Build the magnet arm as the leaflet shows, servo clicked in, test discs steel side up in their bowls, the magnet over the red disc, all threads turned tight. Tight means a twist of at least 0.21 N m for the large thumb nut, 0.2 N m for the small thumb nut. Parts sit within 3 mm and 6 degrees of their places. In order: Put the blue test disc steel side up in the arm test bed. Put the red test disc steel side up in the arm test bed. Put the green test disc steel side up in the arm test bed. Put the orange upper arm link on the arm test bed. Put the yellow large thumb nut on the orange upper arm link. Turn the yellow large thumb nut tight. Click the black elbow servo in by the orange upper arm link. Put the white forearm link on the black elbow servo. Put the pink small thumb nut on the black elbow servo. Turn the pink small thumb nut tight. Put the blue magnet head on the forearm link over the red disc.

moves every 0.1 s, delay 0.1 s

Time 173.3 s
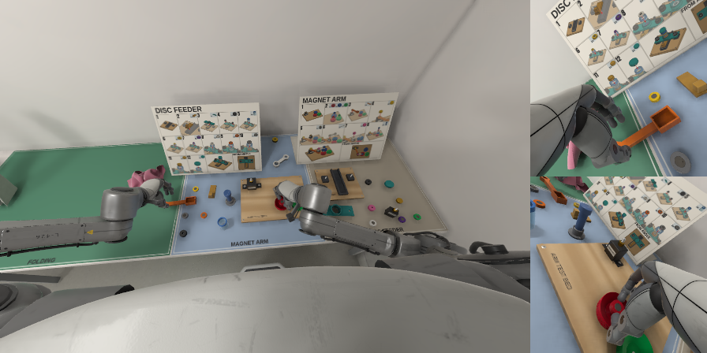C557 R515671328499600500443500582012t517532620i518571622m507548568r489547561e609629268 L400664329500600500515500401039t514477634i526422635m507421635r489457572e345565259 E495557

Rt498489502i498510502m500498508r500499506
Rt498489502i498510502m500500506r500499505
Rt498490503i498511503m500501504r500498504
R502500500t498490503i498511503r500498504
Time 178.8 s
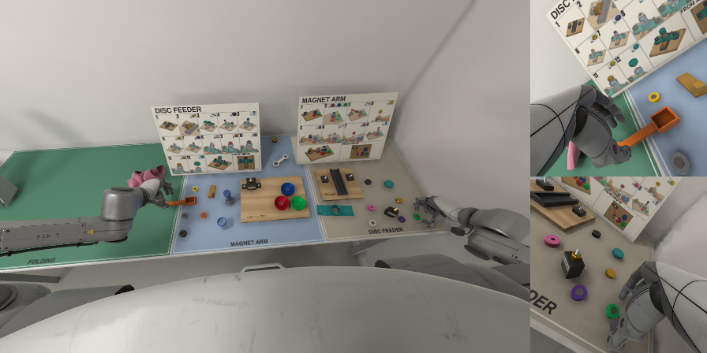C557 R651673314500600500492500600021t515525622i517577624m507547580r489543571e649565223 L400664329500600500515500401039t514477634i526422635m507421635r489457572e344565259 E495557

R499508499
R500505499
R500503499
hold
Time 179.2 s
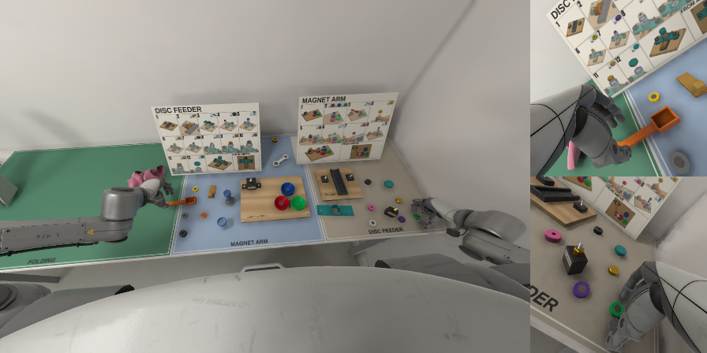C557 R651676314500600500492500600021t515525622i517576623m507547580r489543571e649569223 L400664329500600500515500401039t514477634i526422635m507421635r489457572e345565259 E495557

R500502498
hold
Rt500502500i500500501
Rt501505500i500496501
hold
Rt501505500
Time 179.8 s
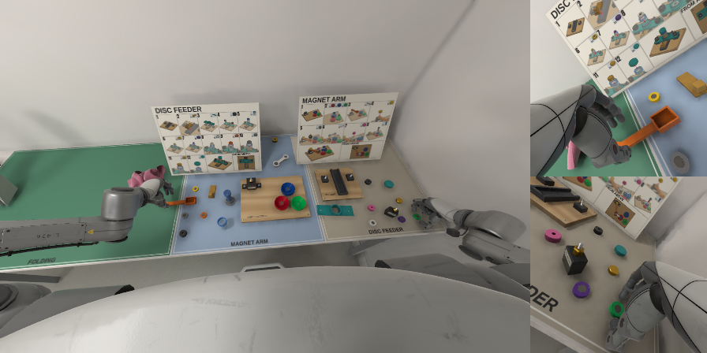C557 R651676314500600500492500600019t516526622i517575623m507547580r489543571e649569223 L400664329500600500515500401039t514477634i526422635m507421635r489457572e345565259 E495557

Rt501504500i501496500
Rt501504500i501496500
Rt501504500i501496500
Rt501504500i500496501
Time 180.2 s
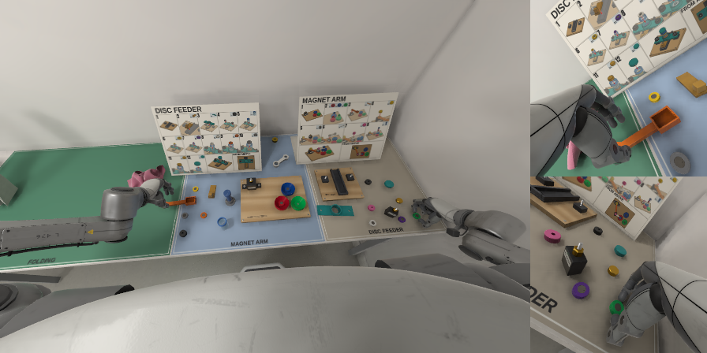C557 R651676314500600501492499600012t517532622i518572623m507547580r489543571e649569223 L400664329500600500515500401039t514477634i526422635m507421635r489457572e345565259 E495557

Rt500501500i500499500
Rt500503499i500496499m500500498r500501498
Rt500505498m500500496r500500497
Rt500505499i500494499r500500497
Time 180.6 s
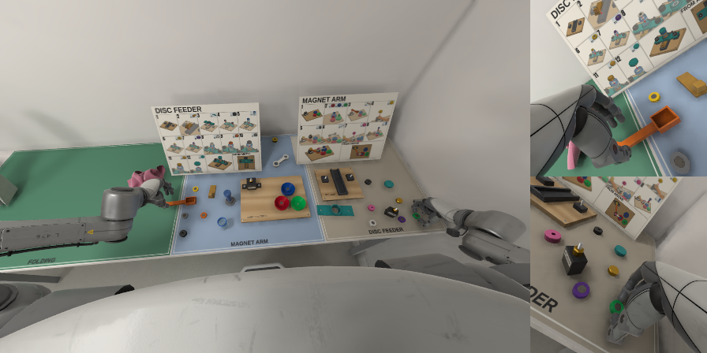C557 R651676314500600500492500600010t517533622i518571623m507547580r489543571e649569223 L400664329500600500515500401039t514477634i526422635m507421635r489457572e345565259 E495557

Rt500505499i501495499m500500497r500500497
Rt500504499m500500497r500500497
Rt500505499m500500497r500500497
hold
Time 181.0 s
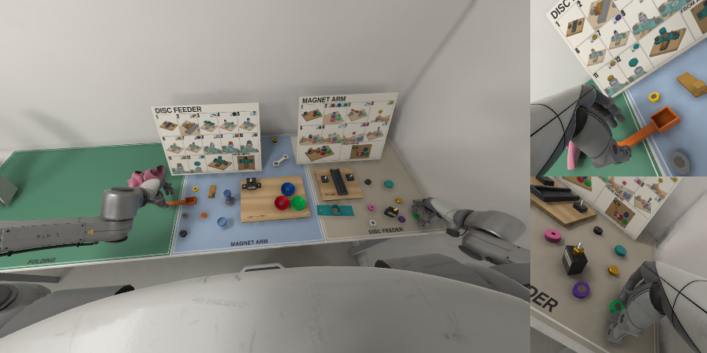C557 R651676314500600500492500600009t517534622i518571623m507547575r489544567e649569223 L400664329500600500515500401039t514477634i526422635m507421635r489457572e345565259 E495557

R500497497t500505499m500500497r500501497
R499492498
R499487499t500504499m500500497r500501497
R500484499500499500500t500502499i500497499m500501498r500501499
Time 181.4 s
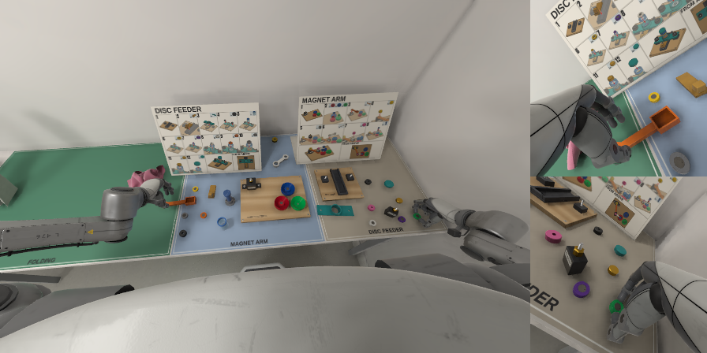C557 R651675314500600500492500600009t517534622i518571623m507547571r489544563e649568223 L400664329500600500515500401039t514477634i526422635m507421635r489457572e344565259 E495557

R498480500500498500500m500501500r500501500
R495477503500497500500m500500502r500500502
R486476509500495500500t500503500m500500503
R476479516500493500500
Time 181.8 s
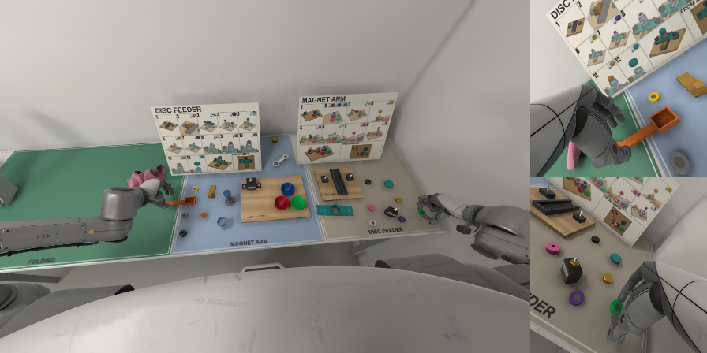C557 R650667314500600500489500599010t517533622i518571623m507548571r489545563e650559224 L400664329500600500515500401039t514477634i526422635m507421635r489457572e344565259 E495557

R467485522500493500500
R461492527500492501500
R459496529500491501500t500503499m500500501r500500501
R458498529500492500500
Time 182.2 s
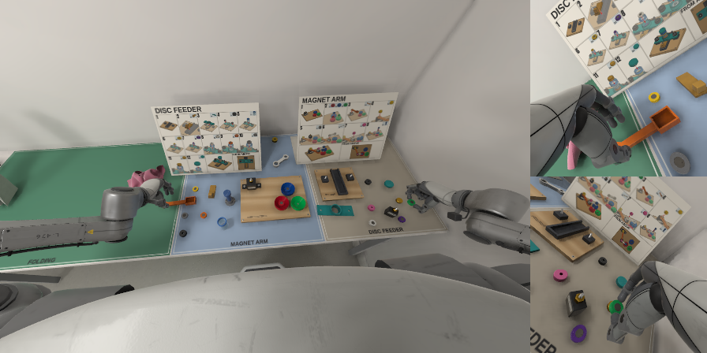C557 R637661324500600500479500598010t517533623i518570623m507548573r489545564e651556232 L400664329500600500515500401039t514477634i526422635m507421635r489457572e344565259 E495557

R457498529500492500500t500504498m500500499
R457498528500491501500t500505498i501496499r500500499
R456497525501491501500t500505498i501495499m500500497r500501498
R453498521501492500500t500505499m500500497r500501497
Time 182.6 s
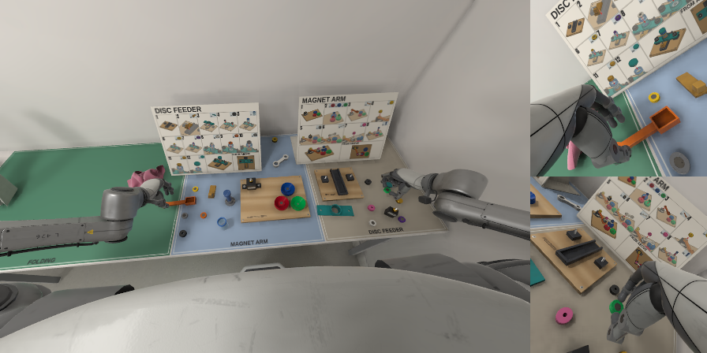C557 R618660337500600499466501594009t517534622i518571623m507548572r489545565e651562245 L400664329500600500515500401039t514477634i526422635m507421635r489457572e344565259 E495557

R450498513500492500500t500505499
R449498506500491501500t500505499i501494498m500501498r500501498
R449498497501491501500t500506499m500501498
R449499491501492500500t499504499i500496499m500501499
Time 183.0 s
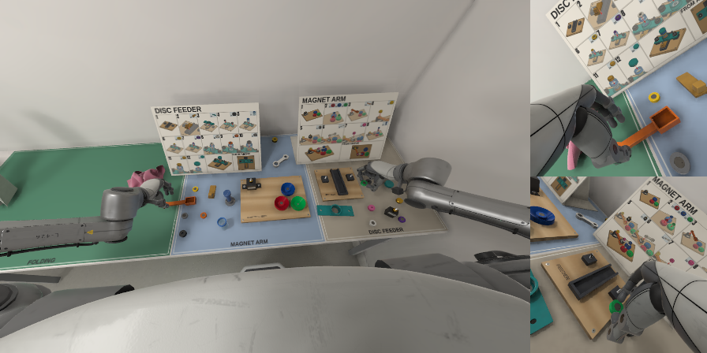C557 R597660344500600499454500589009t517534622i518570623m507548569r489546561e649572253 L400664328500600500515500401039t514477634i526422635m507421635r489457572e344565258 E495557

R450499487500492500500t499503499i500497499m500499502r500499502
R450498486500492501500t499503499m500499503
R450499484500491501500t500504499i501496499m500499503r500499503
R450499485500491500500t500504499r500500501
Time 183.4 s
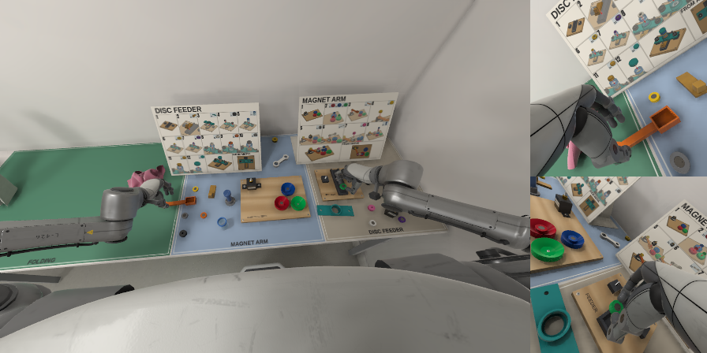C557 R574660339500600500443500582010t517533622i518570624m507548570r489546562e646584257 L400664328500600500515500401039t514477634i526422635m507421635r489457572e344565258 E495557

R450499485500492500500t500505498i501495498m500500499
R450499485500492501500t500506499i501494498r500500498
R451500485500491501500t500506498m500501498r500501498
R453500486500492500500t500506499m500501498r500501498
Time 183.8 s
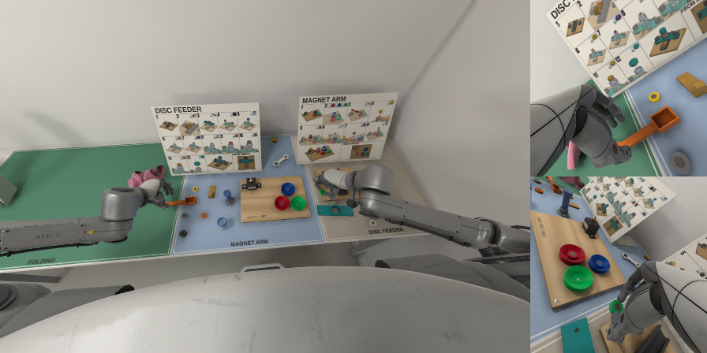C557 R552660333500600500433500575009t517534622i518570623m507548570r489546563e639597262 L400664328500600500515500401039t514477634i526422635m507421635r489457572e345565258 E495557

R460501488500493500500t500505498
R468503490500494501500t500505499
R480507493500496501500t499505499
R490509496499497500500t499503499i500497499m500500501r500499501
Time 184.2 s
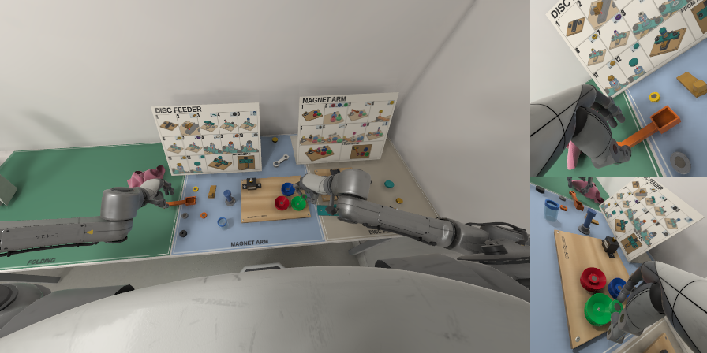C557 R534661328500600501426500567009t517534622i518570624m507549569r489547561e630609268 L400664328500600500515500401039t514477634i526422635m507421635r489457572e345565258 E495557

R497506498t499503499m500499503r500499502
Rt499503499r500499503
Rt499503499m500499503
hold
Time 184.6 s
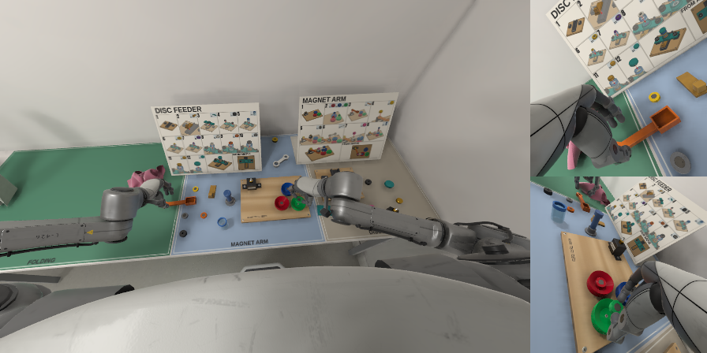C557 R532664327500600500424500565010t517533622i518570624m507548571r489546563e628611269 L400664328500600500515500401039t514477634i526422635m507421635r489457572e345565258 E495557

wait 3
Rt499503499m500500501r500499501
Rt499503499
R501500499t499503499
Rt499503499
Rt499503499
R501502500t499503499
R501508501t499503499
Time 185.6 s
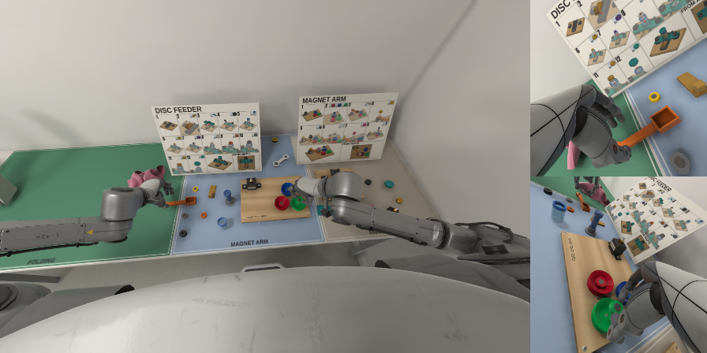C557 R532664327500600500424500565010t517533622i518570624m507547573r489544565e628611269 L400664328500600500515500401039t514477634i526422635m507421635r489457572e345565258 E495557

R501513501501500501500t499503499
R501513500t499503499
R501511499t499503500
R500508499t499503500
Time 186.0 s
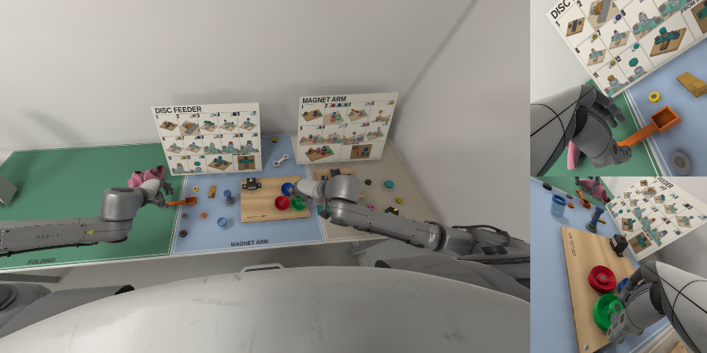C557 R532669328499600500424499565010t517533622i518570624m507547573r489544565e627613267 L400664328500600500515500401039t514477634i526422635m507421635r489457572e345565258 E495557

R500505499t499503499
Rt499503499
Rt499504499i501497499
Rt499504499i501496499m500500499r500500499
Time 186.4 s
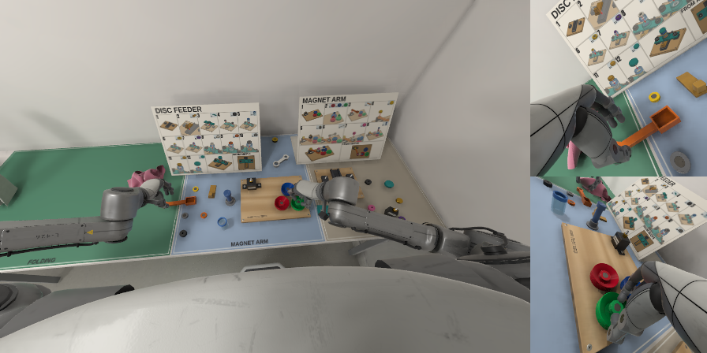C557 R532671328499600500424499565010t517533622i518570623m507547573r489544565e627614267 L400664329500600500515500401039t514477634i526422635m507421635r489457572e345565259 E495557

Rt499505499m500500498r500501498
Rt499503499i500498499m500500499r500500499 L501503499
Rt500500501i499500500m500500501r500500501 L501511500
Rt500499500i500501500 L500515500
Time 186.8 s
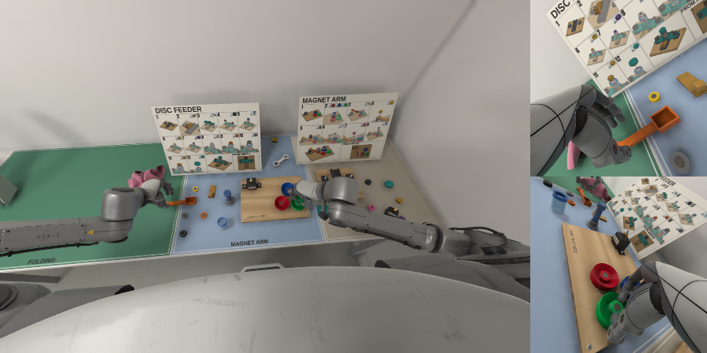C557 R532671328499600500424499565009t517533622i518570623m507547572r489545564e627614267 L400665329500600500515500401039t514477634i526422635m507421635r489457572e345566259 E495557

Ri500501500 L501515500
Rt500498500i500502500 L501512499
Rt500498500i500503500 L501509499
R501500499t499494501i499506501 L501505499
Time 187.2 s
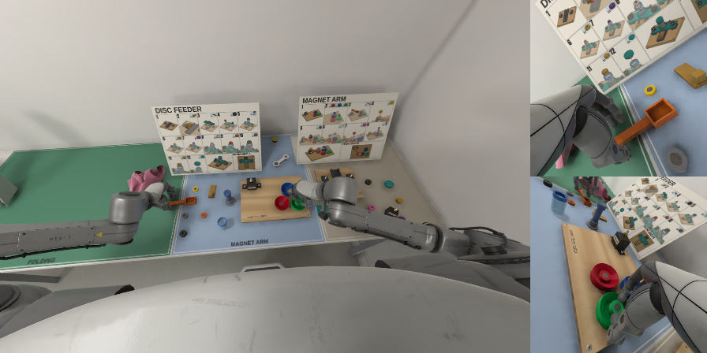C557 R532671328499600500424499565010t517532622i518570623m507547573r489545565e627614267 L400672329500600500515500401039t514477634i526422635m507421635r489457572e346571259 E495557

R501496499t499493501i499507501
R501490499t499493501i499507501
R501485499
R501484499t500499500i500499500m500500503r500499503
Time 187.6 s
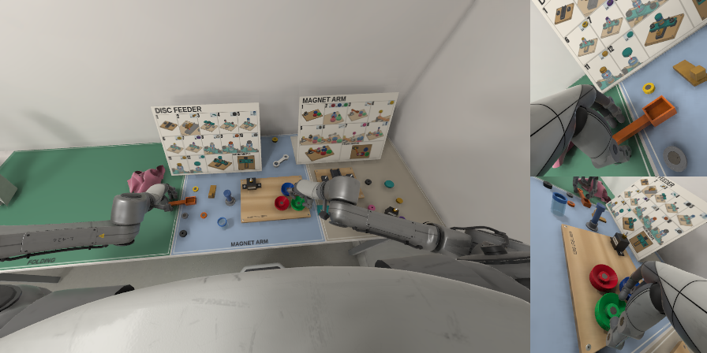C557 R532669328499600500424499565019t516526622i517576623m507547573r489545565e627613267 L400673329500600500515500401039t514477634i526422635m507421635r489457572e346572259 E495557

R501484499t500501500m500500505r500499504
R500488499m500500505r500499505
R500494500m500500504
Rr500500502
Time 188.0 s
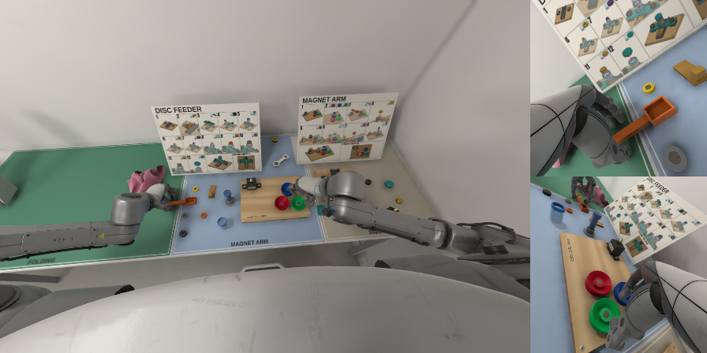C557 R532663328499600500424499565019t516526622i517576623m507547578r489544569e629610269 L400673328500600500515500401039t514477634i526422635m507421635r489457572e346572259 E495557

hold
hold
Lt500497500i500503500m500503500
Lt501496500i500505500m500504500
Lt501496500m500504500
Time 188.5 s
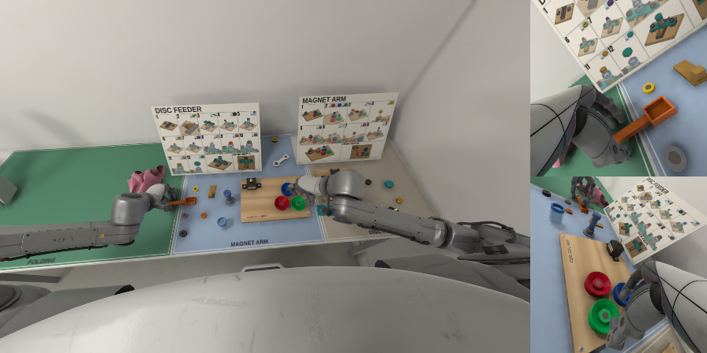C557 R532662328499600500424499565019t516526622i517575623m507547580r489544571e629610269 L400673328500600500515500401036t514476634i526423635m507423635r489457572e346572259 E495557

Lt501496500i500505500m500504500
Lt501497500i500505500m500504500
Lt501497500i500505500m500504500
Lt501497500i500505500m500504500
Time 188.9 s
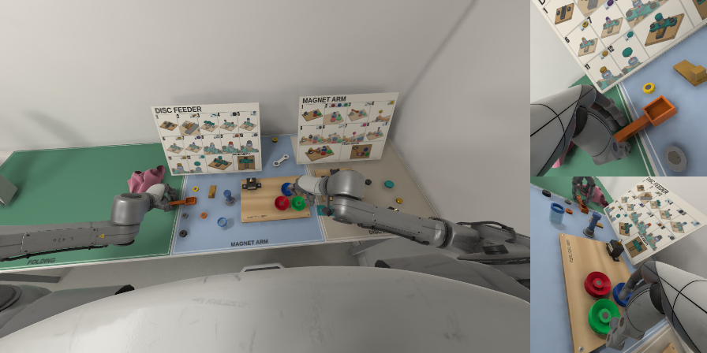C557 R532662328499600500424499565019t516526622i517575623m507547580r489544571e629610269 L400673328500600500515500401026t515471634i526430635m507428635r489457572e346572259 E495557

Lt501497500i500505500m500504500
Lt501497500i500505500m500504500
Lt501497500i500505500m500504500
Lt501496500i500505500m500504500
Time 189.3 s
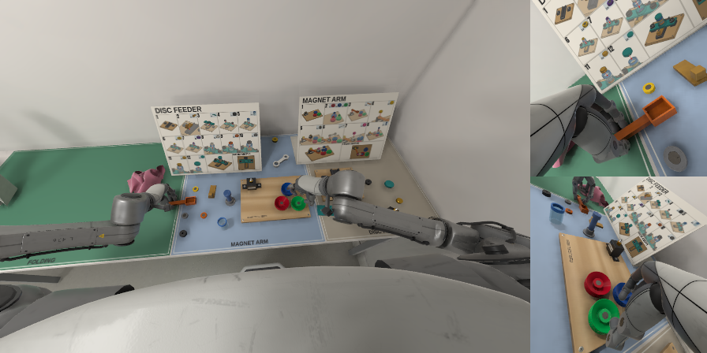C557 R532662328499600500424499565019t516526622i517575623m507547580r489544571e629610269 L400673328500600500515500401017t516468634i526436635m507433635r489457572e346572259 E495557

Li500505500m500504500
Lt500501500i500501499m500504500
L500500499i499500499m500504500
Lm500505500
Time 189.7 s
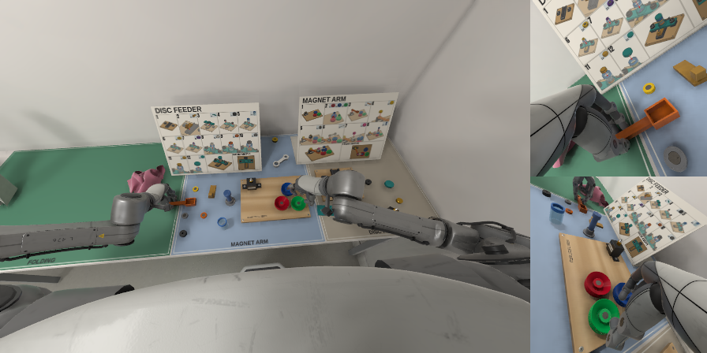C557 R532662328499600500424499565019t516526622i517575623m507547580r489544571e629610269 L400673328500600500515500401013t516467634i526438635m507437635r489457572e346572259 E495557

Lt501492498i499504499m500501499r500500499
Lt502481495i499509498m500505497r500500497
Lt503471490i498514495m499509494
Lt503472490i497514495m499512494r500500497
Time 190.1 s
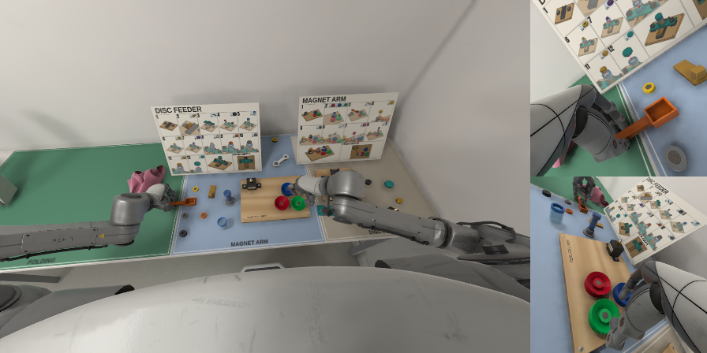C557 R532662328499600500424499565019t516526622i517575623m507547580r489544571e629610269 L400673328500600500515500401010t516465634i526439635m507438635r489456570e346572259 E495557

Lt503472489i497515494r500500497
Lt503473489m499512494r500500497
Lt503473489i497515494r500500497
Lt503473489r500499497
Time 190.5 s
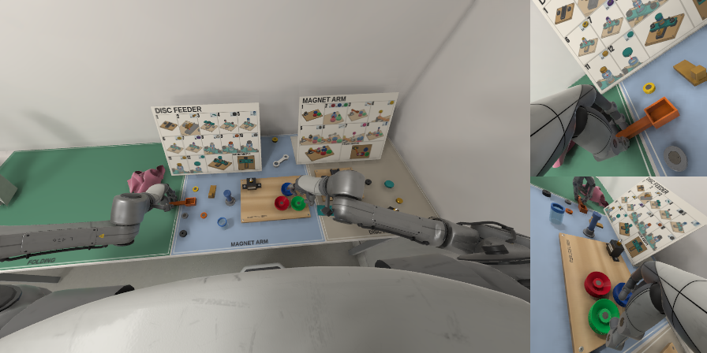C557 R532662328499600500424499565019t516526622i517575623m507547580r489544571e629610269 L400673328500600500515500401009t516465634i527440635m506439635r489456566e346572259 E495557

R499497503500501500500 L501496500t503473489r500499497
R496493510500502500500 L500490500t503473490r500499497
R492487519500504500500 L500482499500502500500t503473490r500499497e497485500
R489482527500507500500 L501476499500504500500t503473489i496516493e496478500
